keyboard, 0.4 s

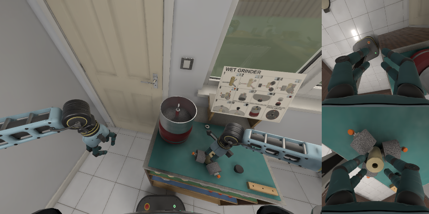R 287 604 211, 0 100 0, 86 0 50, 42, tips 19 -29 131, 19 29 131, -19 29 131, -19 -29 131. L -244 464 200, 0 100 0, 50 -1 87, 26, tips 18 21 131, 19 -21 131, -19 -21 131, -19 21 131. Base. Camera 1545, 0 73 68, 100 0 0

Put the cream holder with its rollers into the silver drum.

R> a1 f13 s1 x1
